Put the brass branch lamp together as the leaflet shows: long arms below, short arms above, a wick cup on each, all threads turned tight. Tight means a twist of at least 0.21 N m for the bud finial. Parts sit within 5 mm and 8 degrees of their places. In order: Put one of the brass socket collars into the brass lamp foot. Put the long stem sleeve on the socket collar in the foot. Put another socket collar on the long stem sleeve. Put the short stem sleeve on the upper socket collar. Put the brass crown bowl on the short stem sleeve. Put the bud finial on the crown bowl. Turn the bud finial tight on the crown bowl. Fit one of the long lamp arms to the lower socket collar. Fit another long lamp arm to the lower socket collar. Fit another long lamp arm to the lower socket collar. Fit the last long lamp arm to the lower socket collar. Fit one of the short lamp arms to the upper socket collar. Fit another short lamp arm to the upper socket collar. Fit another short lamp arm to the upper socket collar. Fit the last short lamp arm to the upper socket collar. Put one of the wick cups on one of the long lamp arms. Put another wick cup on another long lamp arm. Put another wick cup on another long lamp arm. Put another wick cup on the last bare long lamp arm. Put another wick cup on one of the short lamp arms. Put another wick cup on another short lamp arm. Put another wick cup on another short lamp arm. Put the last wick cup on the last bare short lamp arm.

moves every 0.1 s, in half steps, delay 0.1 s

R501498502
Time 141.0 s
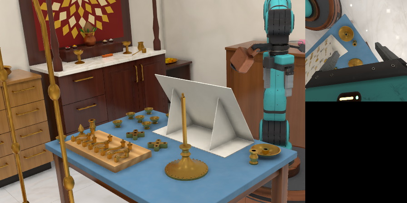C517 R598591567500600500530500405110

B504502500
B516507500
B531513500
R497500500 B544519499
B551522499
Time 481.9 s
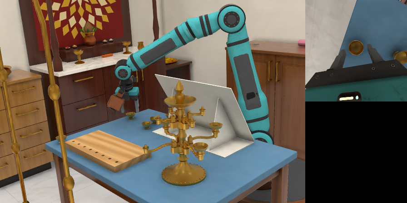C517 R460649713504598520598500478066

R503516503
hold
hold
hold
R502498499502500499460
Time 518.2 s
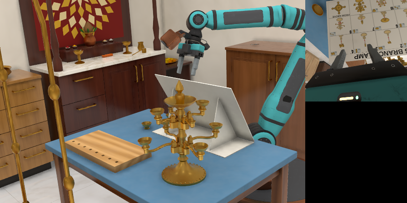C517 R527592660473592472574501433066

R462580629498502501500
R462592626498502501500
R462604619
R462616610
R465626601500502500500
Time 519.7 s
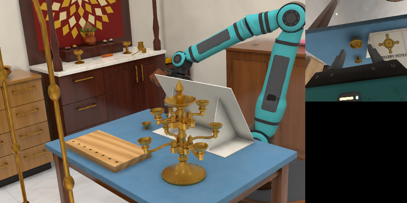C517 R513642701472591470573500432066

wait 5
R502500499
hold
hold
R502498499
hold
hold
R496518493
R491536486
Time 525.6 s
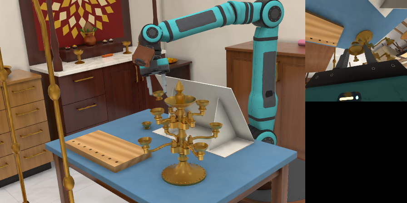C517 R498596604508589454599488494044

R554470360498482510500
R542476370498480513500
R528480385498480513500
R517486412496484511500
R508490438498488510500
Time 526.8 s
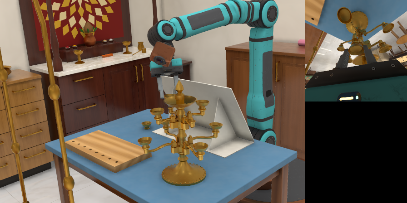C517 R507591573506589455599499510044

hold
hold
R501496504
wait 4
R501504502
R501512502
R501518502
R501518502
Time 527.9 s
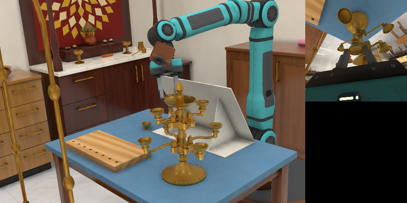C517 R507592573506589455599499510044

R503516500
R501514502
hold
hold
hold
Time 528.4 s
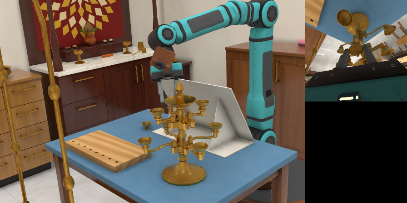C517 R507595573506589455599499510044

R503500503500500500512
hold
hold
hold
hold
hold
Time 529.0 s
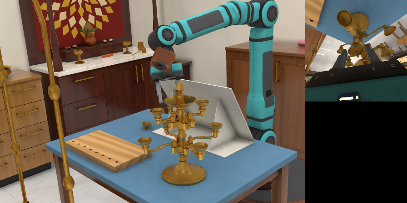C517 R507596573506589455599498510056

R497476515
R493460535501500502510
R479462565504500507500
R467482591506500510500
R452514614507500512500
R444536626509500508500
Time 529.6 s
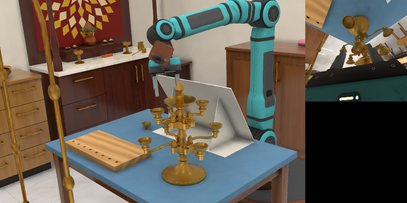C517 R506591578505589455599500510066

R439552633510498505500
R439562633508496501500
R438568631509496498500
R438572631509496495500
R439574630509496495500
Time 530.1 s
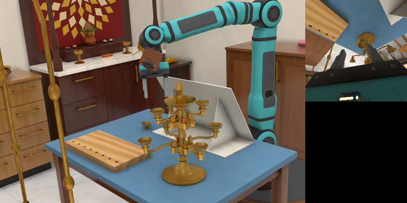C517 R494600604502592460599503512066

R439576630508496494500
R445578630508496494500
R449578632510498494500
R457578635512500495500
R467578638512502498500
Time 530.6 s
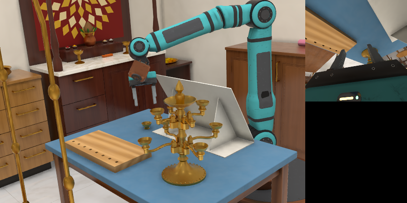C517 R483615628507593464599498514066

R477578640513504500500
R487580642514506501500
R497578642515508503500
R508576640515510506500
R515566626514512507500
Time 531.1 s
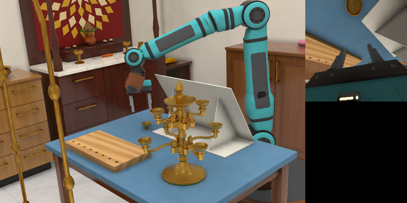C517 R478630654507595471599497512066

R519556609514512507500
R520542583512510505500
R515530558
R510518533507504502500
R506508516504502502500
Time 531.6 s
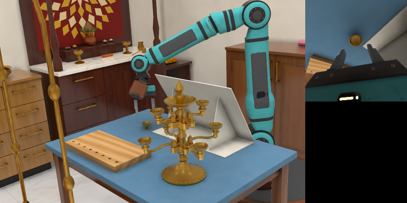C517 R481640674502597478600499505066

hold
hold
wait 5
R502498499
hold
hold
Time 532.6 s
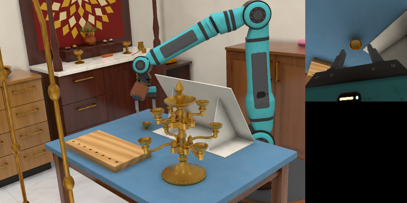C517 R481642676501598479600500504066

R501518492
R501538486
R501554483
R501554486
R502542490
R502530493
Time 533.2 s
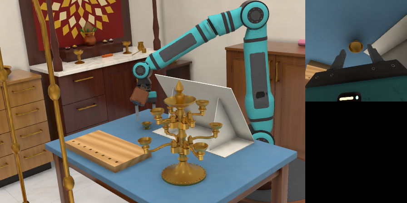C517 R481648674501598479600500504066

R502518496
hold
hold
R502498499
R502498499500500500460
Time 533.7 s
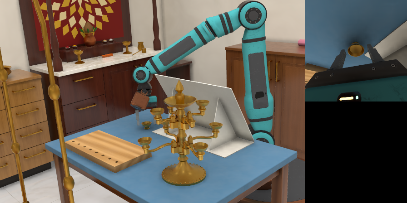C517 R481653673501598479600500504066

R502498499500500500460
R502498499500500500460
R503498500500500500490
R503498500500500500490
R503498500500500500490
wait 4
R500472497
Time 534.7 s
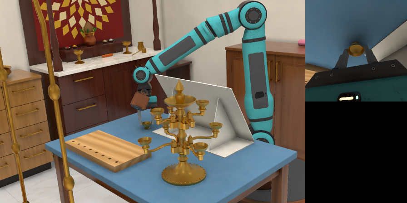C517 R481653673501598479600500504047

R496444495
R487418488501498502500
R478404480501494502500
R466390469501492502500
R457378458503490500500
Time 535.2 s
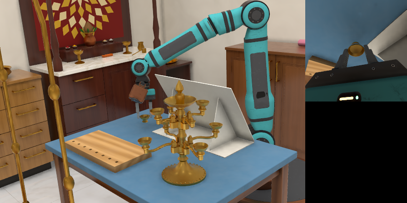C517 R479641671501598480600500505047

R452368449504490502500
R453366441504490502500
R458366431503490503500
R464368423501490502500
R471374412501490502500
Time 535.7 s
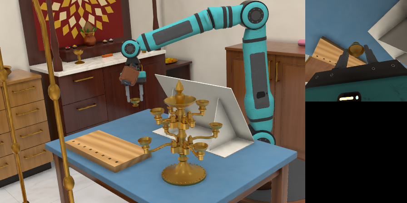C517 R470617661501598482599501512047

R476382403501490502500
R484390391501492502500
R493398383501492502500
R502406375
R510416369500496500500
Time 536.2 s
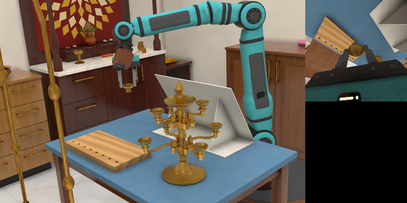C517 R465596642501599484598502518047

R517428362500496500500
R523438357
R531448354
R536456354
R541464353
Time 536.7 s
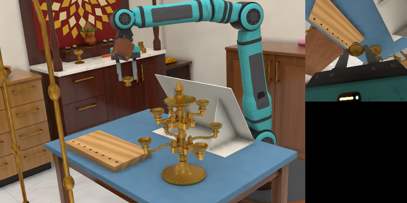C517 R469583616502599485598501520047

R545472352
R548478352497500500500
R552486351
R555490354
R558494354497502500500
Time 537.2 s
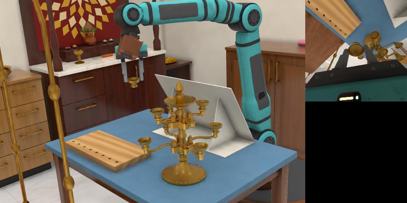C517 R477579588501599485598502520047

R561496355
R562500356496502498500
R566502358496502498500
R567504360496504498500
R573506363
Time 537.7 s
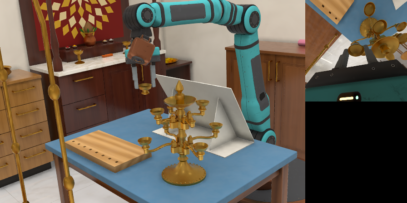C517 R488579560502599484598502519047

R578510366499504498500
R586514372499504498500
R595522383499506498500
R607534407500506500500
R615544437500506500500
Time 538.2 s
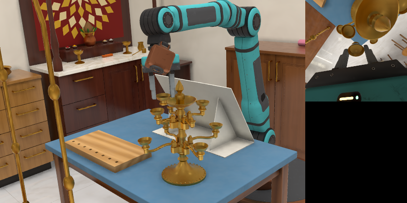C517 R503582535502599484599501516047

R610548478501506502500
R594546512500506500500
R568536531
R544526534500504500500
R522514523
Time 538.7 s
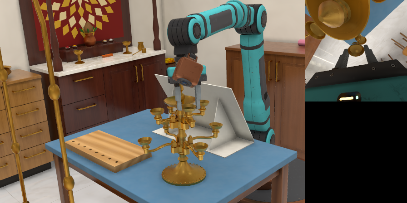C517 R520590531501599484599501512047

R512506514
hold
hold
hold
hold
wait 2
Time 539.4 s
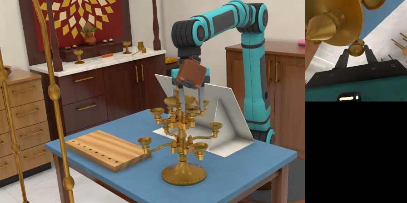C517 R523592534500599484599501511047

hold
R501496504
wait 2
R500502503
R500510503
R500516503
R500518503
R500516503
R500512503
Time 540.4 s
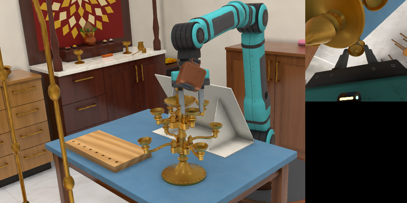C517 R522594534500599485599501511047

R500508503
hold
R503500503
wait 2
R503500503499500498510
hold
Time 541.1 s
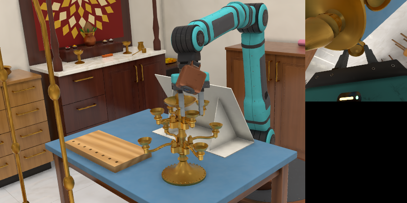C517 R522596534500599484599502511047

hold
hold
hold
hold
R501470507501500502500
R502442514501500502540
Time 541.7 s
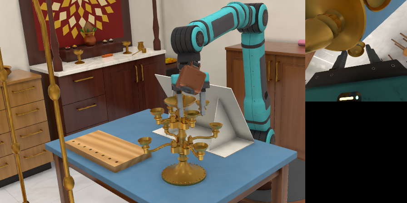C517 R522596534501599484599501511057

R506408526503498503540
R513388537505498503540
R518376550507498505527
R524374563510500505500
R530378579510500502500
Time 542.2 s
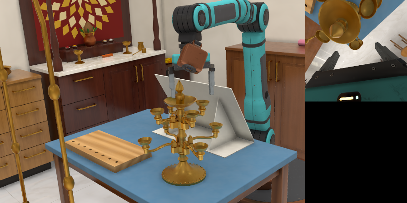C517 R524579540499599487599503512110

R535386594510502499500
R538396604512502498500
R538406607512502498500
R534418599514500498500
R531430586514500498500
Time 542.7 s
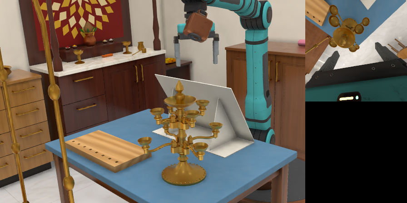C517 R530559557499600493599502511110

R521448566512500498500
R516464547509500498500
R509478529
hold
hold
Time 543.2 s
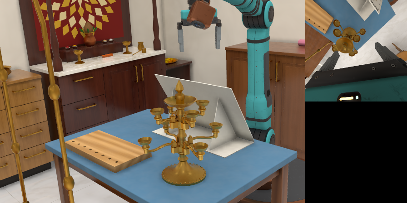C517 R534550567500600499599500511110

hold
hold
hold
hold
hold
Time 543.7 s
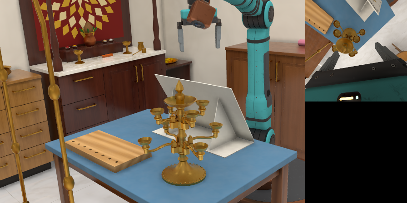C517 R534550568500600500599500511110

hold
hold
hold
hold
hold
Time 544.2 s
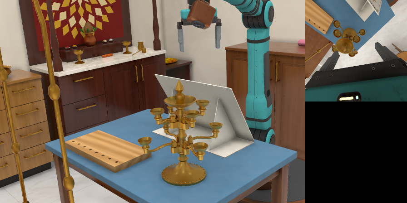C517 R534550568500600500599500511110

done
